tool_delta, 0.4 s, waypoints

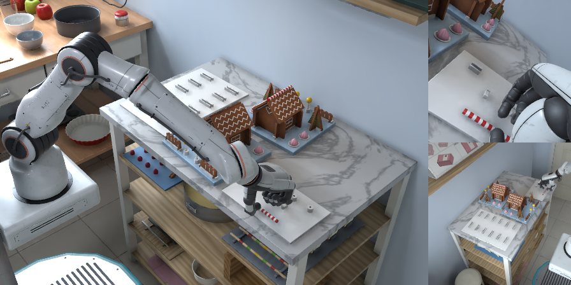R 145 1004 1023, 3 100 3, 75 -4 66, 9, tips 24 45 155, 25 88 157, 9 62 105, -14 57 94, -31 55 85. Base. Camera 1031, 1 61 79, 100 -1 0

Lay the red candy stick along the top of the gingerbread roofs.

R500499522501499500499t500500500i500500500m500500500r500500500l500500500
